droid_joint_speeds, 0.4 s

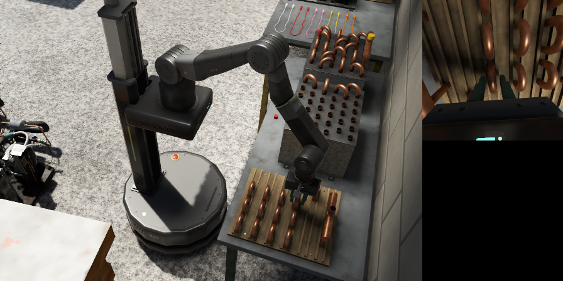R joints 17 68 66 0 46 -106, 622 -237 40, 0 0 -100, -100 0 0, 30. Torso joints 492. Base. Camera 601 -1128 1254, -23 64 -73, 94 33 0

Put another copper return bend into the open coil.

[0.00, 0.00, -0.01, 0.00, 0.01, 0.02, 1.00, 0.000, 0.000, 0.000, 0.000]
